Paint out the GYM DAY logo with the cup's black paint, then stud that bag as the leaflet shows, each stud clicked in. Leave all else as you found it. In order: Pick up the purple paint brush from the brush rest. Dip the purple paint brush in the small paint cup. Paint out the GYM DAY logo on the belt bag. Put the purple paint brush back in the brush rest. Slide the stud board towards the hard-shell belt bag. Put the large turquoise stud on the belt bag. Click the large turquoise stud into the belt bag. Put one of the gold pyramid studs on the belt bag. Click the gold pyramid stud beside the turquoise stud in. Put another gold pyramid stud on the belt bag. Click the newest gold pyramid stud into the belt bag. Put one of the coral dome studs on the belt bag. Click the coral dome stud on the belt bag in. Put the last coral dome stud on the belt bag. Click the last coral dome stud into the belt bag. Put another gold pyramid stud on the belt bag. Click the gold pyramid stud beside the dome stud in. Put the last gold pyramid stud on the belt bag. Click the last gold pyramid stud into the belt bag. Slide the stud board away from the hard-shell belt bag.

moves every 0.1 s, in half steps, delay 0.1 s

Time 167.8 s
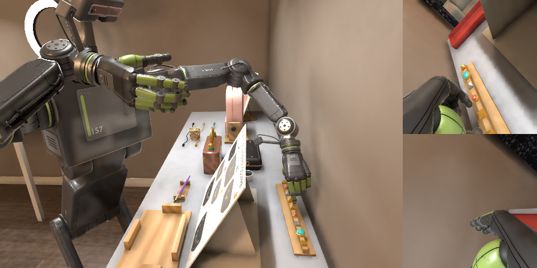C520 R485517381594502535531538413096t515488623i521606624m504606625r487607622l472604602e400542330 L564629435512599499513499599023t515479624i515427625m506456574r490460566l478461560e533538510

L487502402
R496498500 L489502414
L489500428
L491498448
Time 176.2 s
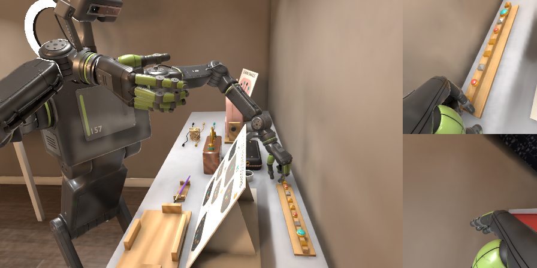C520 R485517381594502535532538413096t515488623i521606624m504606625r487607622l472604602e400542330 L563638483493600497430497572010t515474624i517442623m507456575r490460566l479461560e511542546

L514498486488466506500i497486503
L512492484488466506500i498488502
L508486484486466506500
L506482486484464504500
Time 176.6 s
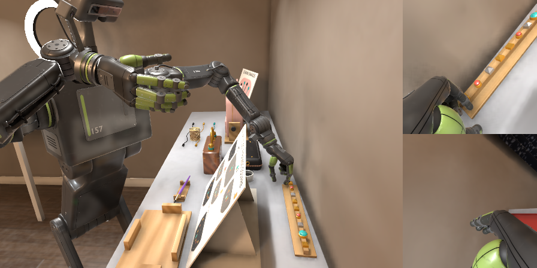C520 R486518381594502535531538413096t515488623i521606624m504606625r487607622l472604602e400542330 L566637479491599486414499552016t515474624i514429626m507456575r490460566l479461560e512542545

L506482486486464504500i500500499
L508484486486464504500i501504499
L506486486486468504500i501505499
L506488488486472504500
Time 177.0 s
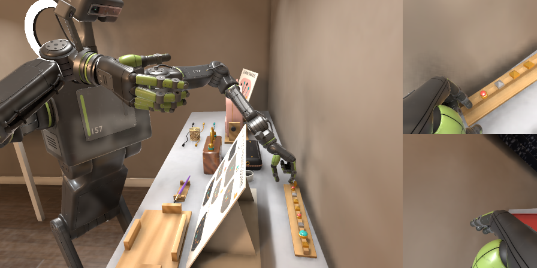C520 R485517381594502535532538413096t515488623i521606624m504606625r487607622l472604602e399542330 L568634476493596473404501528016t515474624i515430625m507456575r490460566l479461560e512542545

L504488492490478502500i500502500
L500490494494484502500
hold
L498496498498498500500
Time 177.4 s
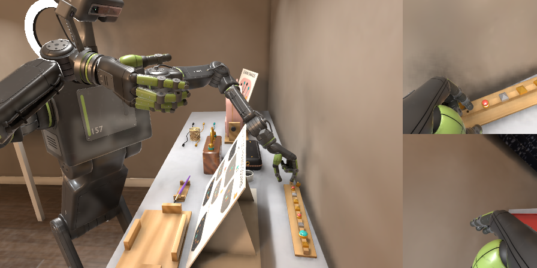C520 R485517381594502535532538413096t515488623i521606624m504606625r487607622l472604602e399542330 L569632474495594466401500513015t515474624i515432625m507456575r490460566l479461560e512542545

hold
hold
L500498488496498496500
L502496476494496492500
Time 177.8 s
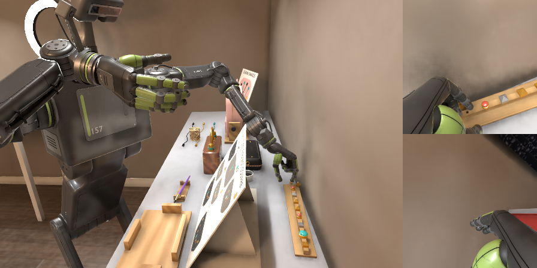C520 R485517381594502535532538413096t515488623i521606624m504606625r487607622l472604602e399542330 L569632473496594465401500513015t515474624i515432625m507456575r490460566l479461560e513543544

L502496468492496490500
L500496468490496490500
L500496468490496490500
L502496468490496490500
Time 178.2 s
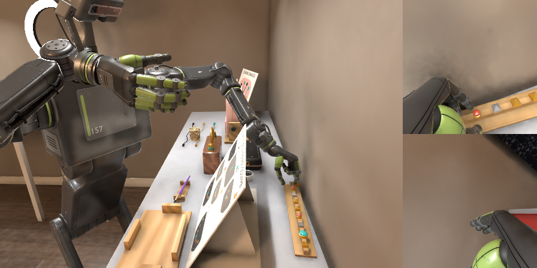C520 R485517381594502535532538413096t515488623i521606624m504606625r487607622l472604602e399542330 L570632466503591459401508509015t515474624i515432625m507456575r490460566l479461560e516544541

L504500474492498490500
L504506482494498494500
L504512490
L502516494
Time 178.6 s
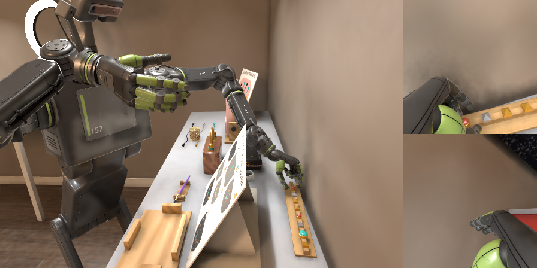C520 R485517381594502535532538413096t515488623i521606624m504606625r487607622l472604602e400542330 L571633461509588454401513507015t515474624i515432625m507456575r490460566l479461560e519545537

L502510498500500498500
hold
hold
hold
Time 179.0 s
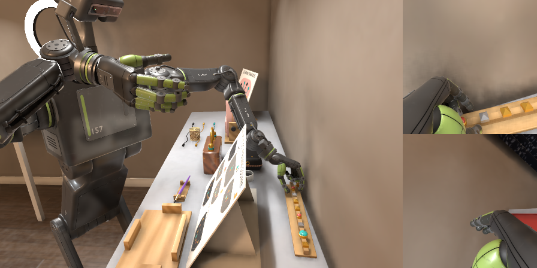C520 R485517381594502535532538413096t515488623i521606624m504606625r487607622l472604602e400542330 L572635460509588454401514507015t515474624i515432625m507456575r490460566l479461560e519546536

hold
hold
L498496502
hold
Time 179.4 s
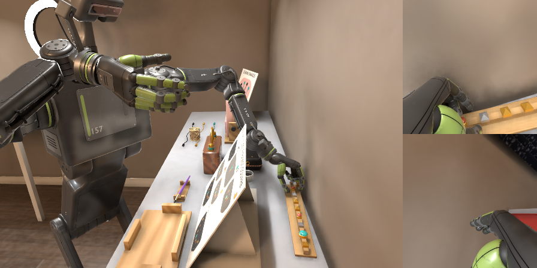C520 R485517381594502535532538413096t515488623i521606624m504606625r487607622l472604602e400542330 L572635460509588454401514507015t515474624i515432625m507456575r490460566l479461560e519546536

hold
hold
L496504498
L496512498
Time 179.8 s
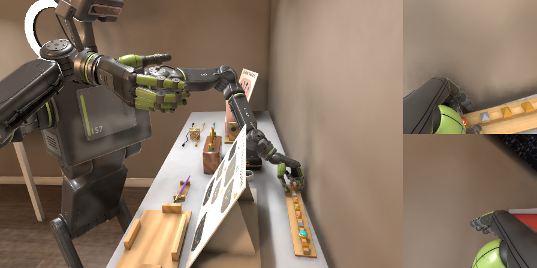C520 R485517381594502535532538413096t515488623i521606624m504606625r487607622l472604602e400542330 L572635461509588454401514507015t515474624i515432625m507456575r490460566l479461560e520546536

L496516498
L496514498
L496506498
hold
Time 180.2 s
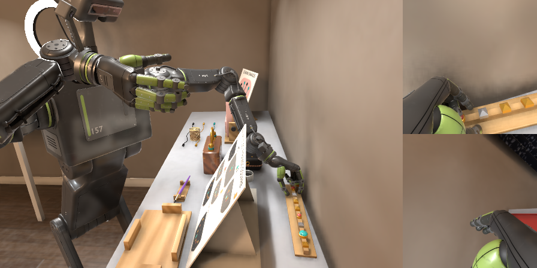C520 R485517381594502535532538413096t515488623i521606624m504606625r487607622l472604602e400542330 L572638460509588454401514507015t515474624i515432625m507456575r490460566l479461560e520547535

L496502500
hold
Lt499496500i500504500
hold
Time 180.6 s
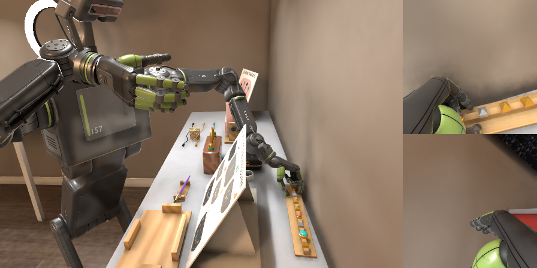C520 R485517381594502535532538413096t515488623i521606624m504606625r487607622l472604602e400542330 L572639460509588454401514507014t516473624i515432625m507456575r490460566l479461560e520548534

Li500505500
Lt499495500i500505500
Li500505500
Lt499494500i500501500
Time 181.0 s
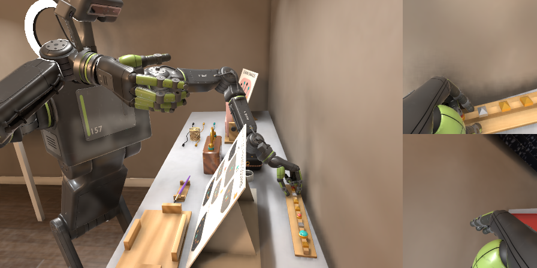C520 R485517381594502535532538413096t515488623i521606624m504606625r487607622l472604602e400542330 L571639460509588454401514507009t516471625i515438626m507456575r490460566l479461560e520547535

Lt499493500
Lt499494500i500499500
Lt499492499
Lt499491499
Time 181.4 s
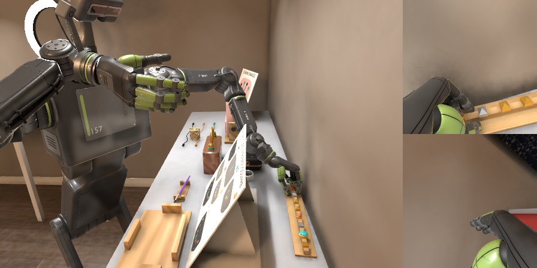C520 R485517381594502535532538413096t515488623i521606624m504606625r487607622l472604602e400542330 L571639460509588454401514507004t516466625i515437626m507456575r490460566l479461560e521548534

Lt499492499
Lt499496498i500504499
Lt500491496i502511497m500500498r500499498l500500499
Lt501485494i503516495m500500497r500500497l501500497
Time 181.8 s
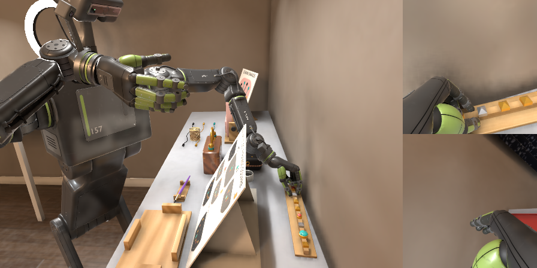C520 R485517381594502535532538413096t515488623i521606624m504606625r487607622l472604602e400542330 L571639460509588454401514507000t516462625i515438626m507456575r490460566l479461560e521548534

Lt501483494i503516495m500500497
L498498500m500500497r500500497l501499497
Lm500500497r500500497
L494498504t500486495i501513495m500500497r500500497l500500498
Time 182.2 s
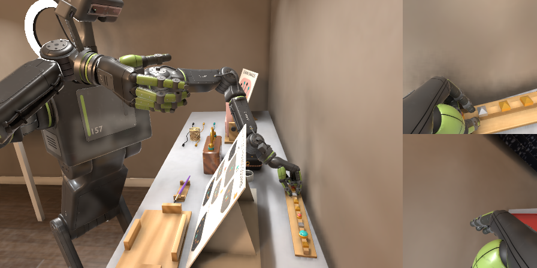C520 R485517381594502535532538413096t515488623i521606624m504606625r487607622l472604602e400542330 L571639460509588454401514507000t516462624i516440626m507456571r490460562l479461556e521548534

L492498510t501484494i502515494m500500497r500500497l500500498
L490498512t500487495i501513495m500500497l500500498
L488496514t500485495i502515495m500500497r500499497l500499498
L490496518502500500500t500485494m500500497l500499498
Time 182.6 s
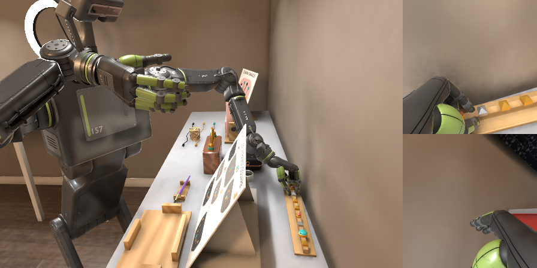C520 R485517381594502535532538413096t515488623i521606624m504606625r487607622l472604602e400542330 L570639462509588454401514507000t516461624i515439625m507456567r491460559l479460553e519547536

L492496520t500487495i502513495m500500497r499499498
L494498520502500502500t500492497i501509497r499499499l500499499
L494498520504498502500t500494498i501507498m500499499r499498499
L494496522
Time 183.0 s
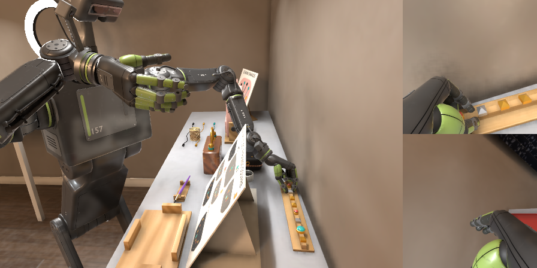C520 R485517381594502535532538413096t515488623i521606624m504606625r487607622l472604602e400542330 L569639466509589455401513507000t516462624i515439625m507456564r490459557l478459552e517546539

L494496522504500500500t500493498r500499500
L494498522m499500501
L494498522504500502500
L494496522
